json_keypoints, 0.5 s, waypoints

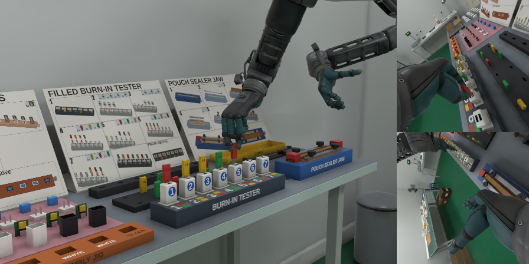R -13 -20 257, -84 54 2, 38 62 -68, 96, tips 15 -12 123, 21 106 124, 4 106 125, -13 107 122. L 219 368 134, 0 2 -100, -32 -95 -1, 4, tips 15 -34 124, 16 -61 125, 6 -45 63, -10 -43 55. Base. Camera -150 1523 391, 37 -91 -18, -93 -37 0
{"right": {"points": [87.8, -85.0, 254.5, -35.6, -56.6, 296.3, 8.9, 15.8, 217.3], "thumb": [14.9, -12.1, 123.1], "index": [21.1, 105.7, 124.2], "middle": [3.9, 106.4, 125.3], "ring": [-12.5, 106.7, 121.6]}, "left": {"points": [219.3, 366.1, 254.0, 215.2, 356.7, 133.8, 222.8, 379.5, 134.2], "thumb": [15.0, -33.9, 124.0], "index": [16.0, -61.5, 125.4], "middle": [6.4, -44.5, 63.2], "ring": [-10.1, -43.2, 55.4]}, "base": [0.0, 0.0, 0.000]}

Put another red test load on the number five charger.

{"right": {"points": [88.0, -85.1, 254.4, -35.3, -56.6, 296.2, 9.1, 15.7, 217.2], "thumb": [14.9, -12.0, 123.1], "index": [21.1, 105.6, 124.2], "middle": [3.9, 106.3, 125.3], "ring": [-12.6, 106.7, 121.6]}, "left": {"points": [219.1, 364.6, 247.4, 216.0, 358.1, 127.2, 222.0, 377.1, 127.7], "thumb": [17.0, -49.4, 119.0], "index": [18.1, -46.3, 120.3], "middle": [6.3, -44.1, 63.4]}, "base": [0.1, 0.2, 0.000]}
